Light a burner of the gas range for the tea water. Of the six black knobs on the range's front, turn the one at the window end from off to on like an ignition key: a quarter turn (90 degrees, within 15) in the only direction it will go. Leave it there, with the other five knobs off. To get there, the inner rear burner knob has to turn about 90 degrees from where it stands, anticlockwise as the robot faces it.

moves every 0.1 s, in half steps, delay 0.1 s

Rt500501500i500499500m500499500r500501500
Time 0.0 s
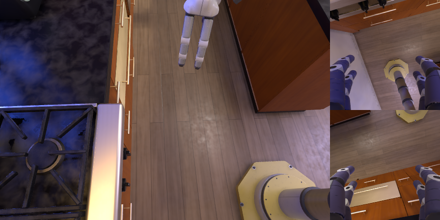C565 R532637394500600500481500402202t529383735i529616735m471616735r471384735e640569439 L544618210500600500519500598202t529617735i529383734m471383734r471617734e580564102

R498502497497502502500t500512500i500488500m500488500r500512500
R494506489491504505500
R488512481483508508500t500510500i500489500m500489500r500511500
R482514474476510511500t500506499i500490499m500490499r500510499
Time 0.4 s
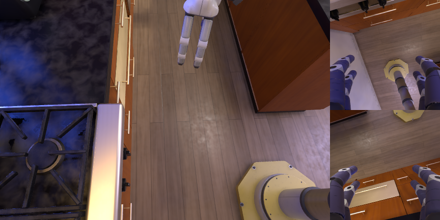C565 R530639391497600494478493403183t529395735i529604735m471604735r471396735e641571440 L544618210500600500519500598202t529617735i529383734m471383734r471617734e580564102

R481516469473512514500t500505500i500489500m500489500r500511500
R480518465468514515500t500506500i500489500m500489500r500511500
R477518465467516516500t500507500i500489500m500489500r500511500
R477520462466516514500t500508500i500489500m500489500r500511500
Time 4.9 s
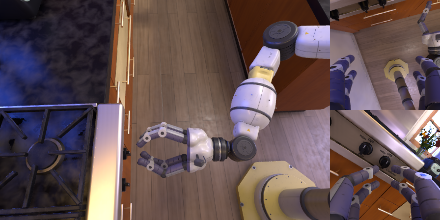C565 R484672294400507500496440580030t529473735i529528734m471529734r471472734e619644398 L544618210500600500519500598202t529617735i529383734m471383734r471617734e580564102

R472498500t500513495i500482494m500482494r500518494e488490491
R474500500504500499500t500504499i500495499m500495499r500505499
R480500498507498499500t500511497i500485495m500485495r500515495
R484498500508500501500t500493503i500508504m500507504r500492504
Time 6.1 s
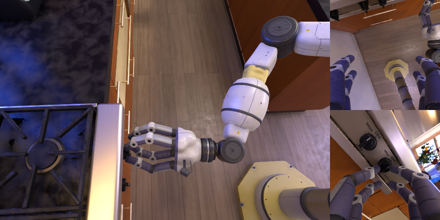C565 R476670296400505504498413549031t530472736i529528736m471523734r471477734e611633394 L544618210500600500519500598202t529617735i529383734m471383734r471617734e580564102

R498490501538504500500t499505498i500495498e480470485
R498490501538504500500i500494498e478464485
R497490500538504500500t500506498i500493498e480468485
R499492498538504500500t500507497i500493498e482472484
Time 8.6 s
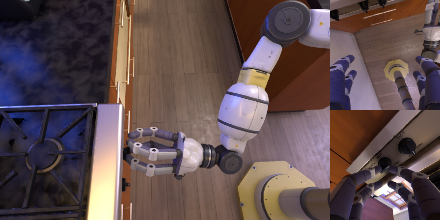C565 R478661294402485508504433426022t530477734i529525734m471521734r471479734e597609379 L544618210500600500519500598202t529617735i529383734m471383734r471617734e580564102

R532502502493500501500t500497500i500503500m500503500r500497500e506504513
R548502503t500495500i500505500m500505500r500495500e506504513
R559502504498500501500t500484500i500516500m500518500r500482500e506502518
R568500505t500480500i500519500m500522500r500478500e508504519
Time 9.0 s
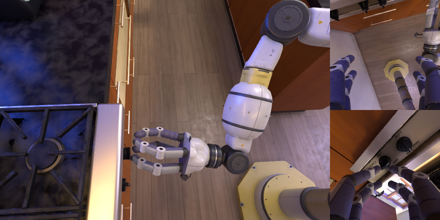C565 R486661295401486509504430429030t530473734i529528735m471524734r471476734e598609383 L544618210500600500519500598202t529617735i529383734m471383734r471617734e580564102

R569500504m500519501r500481501e508506517
R565498505i500508500e507508512
R552500502
R540502502e510524513
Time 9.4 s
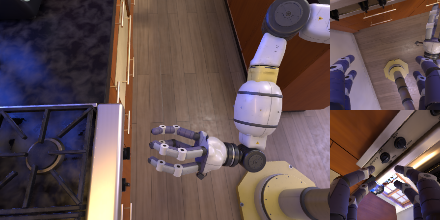C565 R500661296401486508504430429066t530454734i529546735m471545735r471455735e600610387 L544618210500600500519500598202t529617735i529383734m471383734r471617734e580564102

R520500502e509524508
hold
hold
hold
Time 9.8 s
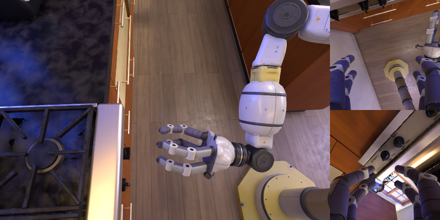C565 R504661296401486509504430429066t530454734i529546735m471545735r471455735e601612388 L544618210500600500519500598202t529617735i529383734m471383734r471617734e580564102

hold
hold
hold
hold
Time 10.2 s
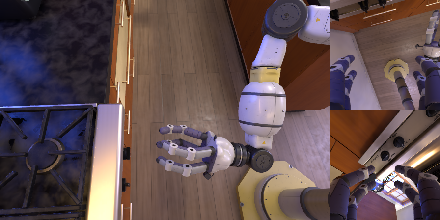C565 R504661296402485509504430429066t530454734i529546735m471545735r471455735e601613388 L544618210500600500519500598202t529617735i529383734m471383734r471617734e580564102

hold
hold
hold
hold
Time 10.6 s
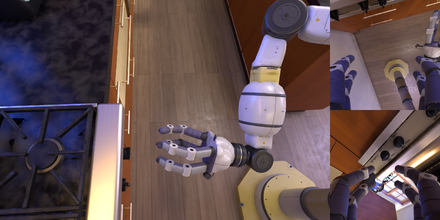C565 R504661296402485509504430429066t530454734i529546735m471545735r471455735e601613388 L544618210500600500519500598202t529617735i529383734m471383734r471617734e580564102

hold
hold
hold
hold
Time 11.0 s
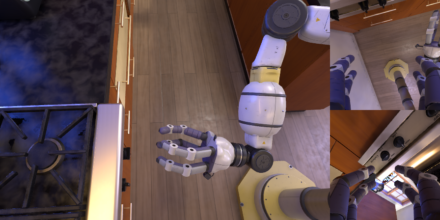C565 R504661296402485509504430429066t530454734i529546735m471545735r471455735e601613388 L544618210500600500519500598202t529617735i529383734m471383734r471617734e580564102

done
